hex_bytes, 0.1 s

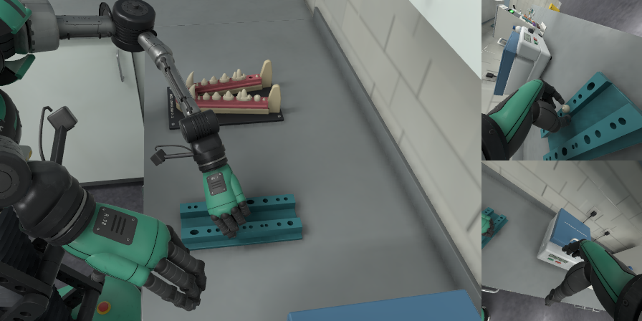R -100 477 274, 0 100 0, 100 0 -4, 96, tips 15 -12 123, 21 106 124, 4 106 125, -13 107 122, -28 104 102. L 1 757 559, 34 94 4, -13 1 99, 14, tips 15 -26 124, 15 -68 125, 7 -43 74, -10 -40 66, -21 -39 59. Camera 800, 2 71 70, 100 -3 0

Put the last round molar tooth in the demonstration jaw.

800800800800800800000800800800800800800800800800800800800800800800800800800800800800E657FE7BE800806847804800800800800800800800800800
